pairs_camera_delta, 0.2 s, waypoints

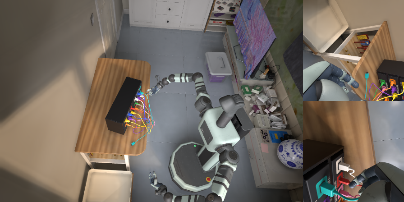R -40 -81 1894, -90 34 -26, -6 51 86, 20, tips 13 17 105, 13 61 105, 6 37 62, -9 34 56. L 4 509 1429, -24 -90 36, 56 -44 -70, 15, tips 12 -20 105, 13 -59 106, 6 -37 62, -8 -34 55. Base. Camera 1658, 5 -55 -83

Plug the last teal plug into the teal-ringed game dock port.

R: position x=+34 y=-12 z=-15 rotation rx=+2.0 ry=-0.2 rz=-3.9 grip=-1 thumb thumb_x=+0 thumb_y=+0 thumb_z=+0 index index_x=+0 index_y=+0 index_z=+0 middle middle_x=+0 middle_y=+0 middle_z=+0 ring ring_x=+0 ring_y=+0 ring_z=-1 | L: position x=+0 y=+0 z=+0 rotation rx=+0.1 ry=+0.0 rz=+0.0 grip=+1 thumb thumb_x=+0 thumb_y=+0 thumb_z=+0 middle middle_x=+0 middle_y=+0 middle_z=+1 ring ring_x=+0 ring_y=+0 ring_z=+0 | base forward=+0 left=+0 turn_left=+0.0
